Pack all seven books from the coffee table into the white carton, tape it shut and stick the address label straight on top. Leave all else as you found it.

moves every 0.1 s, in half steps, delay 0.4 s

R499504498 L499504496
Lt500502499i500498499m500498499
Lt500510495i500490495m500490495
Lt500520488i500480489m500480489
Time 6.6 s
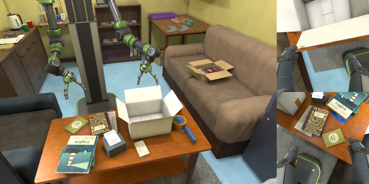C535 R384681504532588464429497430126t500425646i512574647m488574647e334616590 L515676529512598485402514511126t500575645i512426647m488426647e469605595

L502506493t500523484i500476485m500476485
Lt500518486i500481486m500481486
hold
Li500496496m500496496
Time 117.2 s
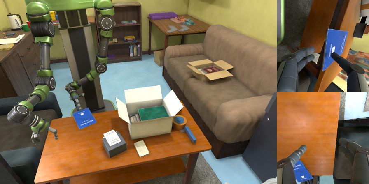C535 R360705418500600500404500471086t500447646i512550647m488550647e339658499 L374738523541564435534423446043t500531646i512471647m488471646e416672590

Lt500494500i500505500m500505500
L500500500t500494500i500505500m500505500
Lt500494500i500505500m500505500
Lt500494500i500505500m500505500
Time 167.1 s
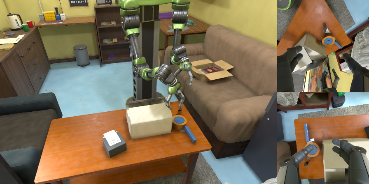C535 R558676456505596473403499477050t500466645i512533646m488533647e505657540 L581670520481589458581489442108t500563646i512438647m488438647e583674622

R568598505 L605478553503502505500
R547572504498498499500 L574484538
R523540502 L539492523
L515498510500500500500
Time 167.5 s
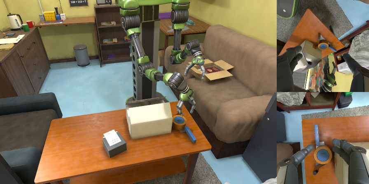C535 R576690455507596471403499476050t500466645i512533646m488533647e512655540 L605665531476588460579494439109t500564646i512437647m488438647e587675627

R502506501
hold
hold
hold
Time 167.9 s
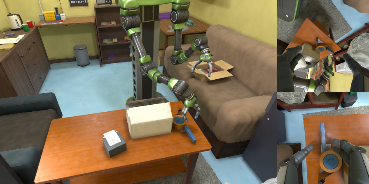C535 R584702456507595471403499475050t500466645i512533646m488533647e516654541 L617662537474588461579496439109t500564646i512437647m488438647e590675626

hold
hold
R496500501 L498502501
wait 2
L498500501
hold
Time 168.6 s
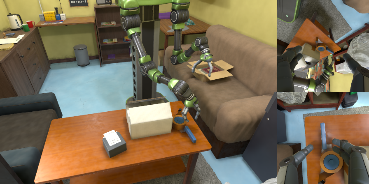C535 R585702456508595470403500475050t500466645i512533646m488533647e516654541 L618662538474588461579496439109t500564646i512437647m488438647e590675626

hold
R498506501 L498506501
R498518501e501516498 L498518501e504516491
R498536501e501534498 L499538502e504534491
R498554501e501550498 L499556502e502550493
R500564500e501554498 L499566502e501556498
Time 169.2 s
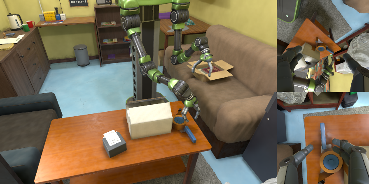C535 R584702456508595470403500475050t500466645i512533646m488533647e516654541 L617662537474588461579496439109t500564646i512437647m488438647e590675626

R500566500e501554498 L498566501e501556498
R501560502e502554499 L498562501e503554495
R501552502e502552499 L498552501e505552488
R499536502e501546498 L499536502e509546481
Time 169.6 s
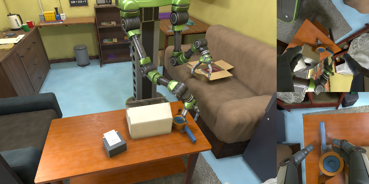C535 R584707456508595470403500475050t500466645i512533646m488533647e516659541 L617667537474588461579496439109t500564646i512437647m488438647e590679626

hold
R498506501
hold
hold
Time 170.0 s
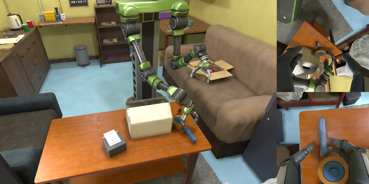C535 R584718456508595470403500475050t500466645i512533646m488533647e516668541 L617677537474588461579496439109t500564646i512437647m488438647e589689627

hold
R509512502t500502500i500498500m500498500 L500504500
R516524504t500505499i500497500m500496499
R516536506t500503500m500497500
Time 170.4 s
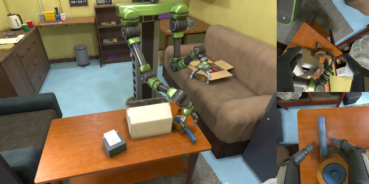C535 R584720456508595470403500475050t500466645i512533646m488533647e516672541 L617679538474588461579496439109t500564646i512437647m488438647e590692626

R509544504t500507499i500495499m500494499
R502548501498502499500t500500501i500499500m500500501
R498548501m500501500
R496542501
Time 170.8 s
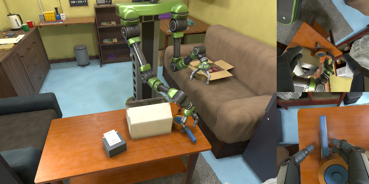C535 R586722456508595470403500475045t500469645i512531646m488531646e517671541 L617680537474588461579496439109t500564646i512437647m488438647e590692626

R496532501500500500500t500505500i500497501m500495500
Ri500496500
Rt500506500i500495500m500495500
Rt500506500i500495500m500499500
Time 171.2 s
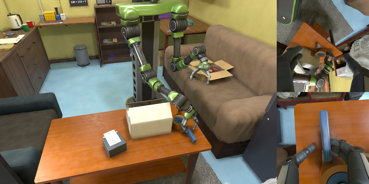C535 R587729456508595470403500475042t500470646i512529646m488530647e517671541 L617680537474588461579496439109t500564646i512437647m488438647e590692626

Rt500506500i500495500m500501500
Rt500506500i500495500
Rt500506500i500500499
Rt500506500i500501500
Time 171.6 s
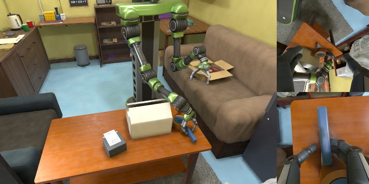C535 R586732456508595470403500475032t500476646i512525647m488525647e517671540 L617680537474588461579496439109t500564646i512437647m488438647e590692626

Rt500506500
Rt500501499m500499499
Rt500508496i500493498m500492498
Rt500518490i500484495m500484495
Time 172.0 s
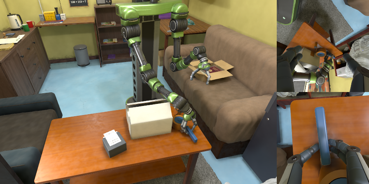C535 R586732456508595470403500475024t500483646i512522646m488527647e517671540 L617680537474588461579496439109t500564646i512437647m488438647e590692626

Rt500527484i500477491m500478492
Ri500477491
Rm500480493
Rt500525486i500477491
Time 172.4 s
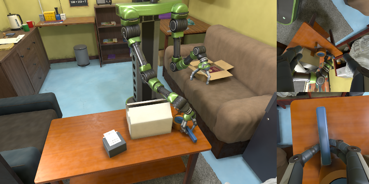C535 R586732456508595470403500475018t500487645i512522646m488523646e517671540 L617680537474588461579496439109t500564646i512437647m488438647e590692626

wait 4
R498498501
R497488505493500498500
R496474509484500496500
R495450520471500491500
R493426529458500488500
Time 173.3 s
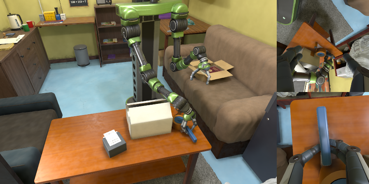C535 R586732456507595470403500475016t500489643i512522646m488522645e517671540 L617680537474588461579496439109t500564646i512437647m488438647e590692626

R490408540447500487500t500523487i500475490m500478492
R486398549441500487500
R483400560440500485500
R483404567438500485500
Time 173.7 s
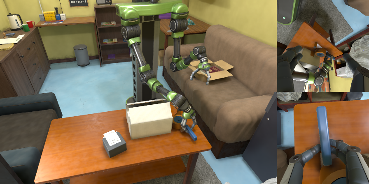C535 R586729457509592463403500476015t500490643i512522646m488522646e515675545 L617680537474588461579496439109t500564646i512437647m488438647e590692626

R481412575438500485500t500522489m500477491
R478420580438500485500
R476430587440500485500
R475438592440500485500
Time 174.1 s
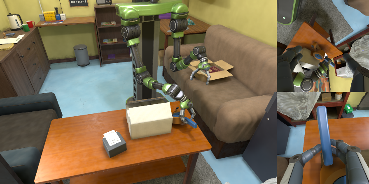C535 R584713464516575436403500475015t500490643i512523647m488523646e505686563 L617680537474588461579496439109t500564646i512437647m488438647e590692626

R476448595441500487500
R477458593444500486500
R481468575456500489500
R486478556469500492500
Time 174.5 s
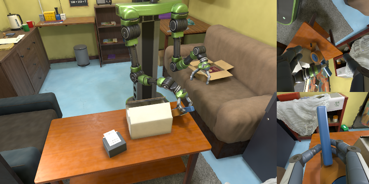C535 R581698477522546414403500475015t500490643i512522647m488523646e493692581 L617680537474588461579496439109t500564646i512437647m488438647e590692626

R492488531482500496500
R496496516491500498500
hold
hold
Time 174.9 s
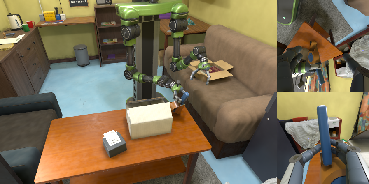C535 R577690492524515404403500475015t500490643i512522646m488522646e480693594 L617680537474588461579496439109t500564646i512437647m488438647e590692626

hold
R507472496
R513442488
R511410462499504496500
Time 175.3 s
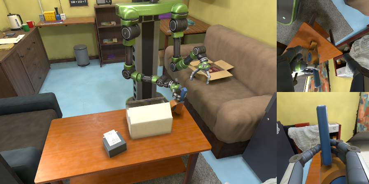C535 R576688495525507403403500475015t500489643i512522646m488522646e476692596 L617680537474588461579496439109t500564646i512437647m488438647e590692626

R499396434497508490500 L496500501
R488386408495512483500 L486500493500502500500
R477384398495514481500 L470498481499506502500
R463384406496514478500 L442494460499512504500
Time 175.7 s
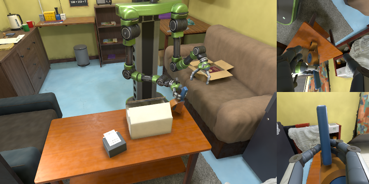C535 R577684495525506403403500475015t500489643i512522646m488522646e478693595 L617680537474588461579496439109t500564646i512437647m488438647e590692626

R447382423496512476500 L416490440498518509500
R428380449497510474500t500522489m500478490 L393486425498522509500
R411380468497508474500 L383486417499524511500
R398382482499508473500 L377484412497526511500
